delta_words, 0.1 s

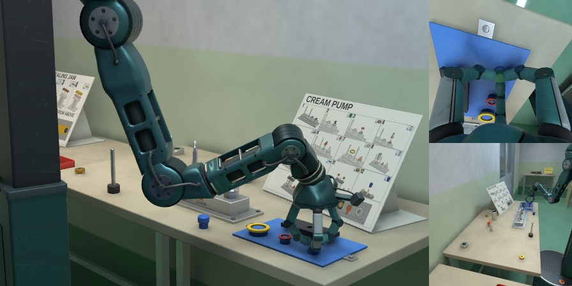R 211 528 1355, 0 100 0, -88 0 -48, 15, tips 0 -18 136, 13 7 136, -13 7 136. Base. Camera 1397, 0 22 98, 100 0 0

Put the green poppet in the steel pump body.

R up 8 away 1 close 15t500502499i495497497m505497497
